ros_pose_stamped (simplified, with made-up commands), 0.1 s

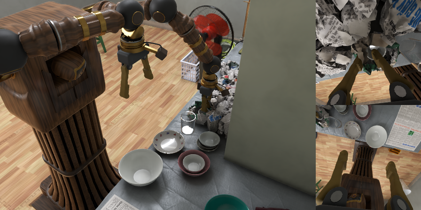R 430 23 369, 0 0 -100, 0 -100 0, 100. L 488 393 55, -2 -4 -100, 10 -99 4, 18. Camera 886 -481 829, -47 62 -63, 81 58 -4
right_pose: {position: {x: 0.4300, y: 0.0230, z: 0.3691}, orientation: {x: 1.000, y: -0.001, z: -0.001, w: 0.001}}
right_gripper: {position: 0.1000}
left_pose: {position: {x: 0.4876, y: 0.3930, z: 0.0550}, orientation: {x: 0.998, y: 0.050, z: -0.012, w: 0.020}}
left_gripper: {position: 0.0183}

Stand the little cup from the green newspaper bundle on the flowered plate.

right_pose: {position: {x: 0.4300, y: 0.0231, z: 0.3692}, orientation: {x: 1.000, y: -0.001, z: 0.000, w: 0.001}}
left_pose: {position: {x: 0.4877, y: 0.3919, z: 0.0348}, orientation: {x: 0.998, y: 0.053, z: -0.011, w: 0.020}}
